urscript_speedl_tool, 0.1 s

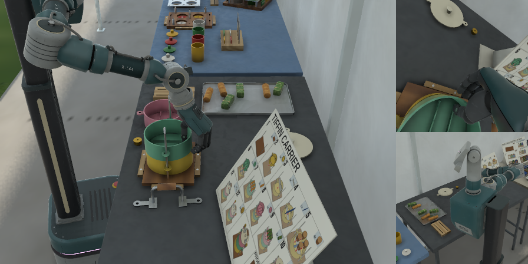R -29 771 1040, -29 95 7, 92 30 -25, 21, tips 15 28 124, 21 66 125, 4 63 125, -12 60 121, -28 63 110. Base. Camera 867, -1 58 82, 100 1 0

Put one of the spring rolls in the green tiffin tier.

speedl(in_tool([0.000, 0.000, 0.000, 0.00, 0.00, 0.00]), a=5)
rq_move(205)
set_thumb([0.000, 0.000, 0.000])
set_index([0.000, 0.000, 0.000])
set_middle([0.000, 0.000, 0.000])
set_ring([0.000, 0.000, 0.000])
set_little([0.000, 0.000, 0.000])
set_base([0.000, 0.000, 0.00])
